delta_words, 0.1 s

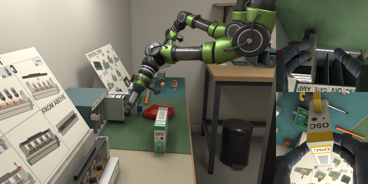R 157 230 1453, -38 91 -18, 42 0 -91, 28, tips 0 -24 145, 12 21 146, -12 21 146. L -47 351 882, -46 88 8, -16 1 -99, 42, tips 0 30 145, 12 -29 147, -12 -29 147. Base. Camera 1286, -1 31 95, 100 2 0

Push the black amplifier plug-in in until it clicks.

R up 1 tipaway 0 close 15t500533485i500470486m500469484 L left 31 away 4 tipaway 0 open 1t500500500i500499500m500500500 B500500500
